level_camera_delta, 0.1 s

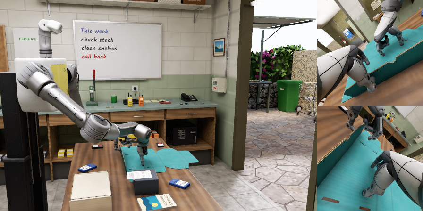R -101 601 1496, 5 100 1, -10 -1 100, 54, tips 11 2 133, 15 97 135, 7 47 78, -11 44 70. L -212 560 1583, 26 96 6, -94 27 -22, 28, tips 14 -19 122, 17 -79 123, 7 -47 81, -11 -43 72. Base. Camera 619, 0 17 98, 100 0 0

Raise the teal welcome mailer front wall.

R498519497500500502498t500503501i501500501m500500500r500500499 L530506520500500500484t501493499i500500500m500500500r500500500 B500500500
